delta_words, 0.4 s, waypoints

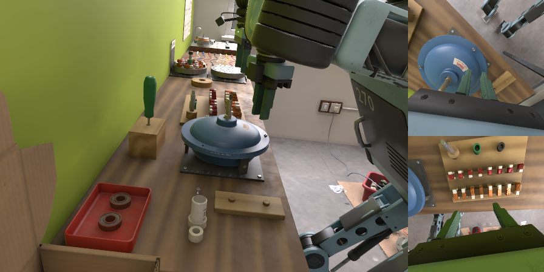R 141 203 1018, 0 100 -1, -11 1 99, 75. L 155 237 679, -1 100 1, 43 1 -90, 22. Base. Camera 387, 4 42 91, 100 -9 0

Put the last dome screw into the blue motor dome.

R down 1 tipaway 0 L left 60 down 1 near 58 ccw 49 B500500500
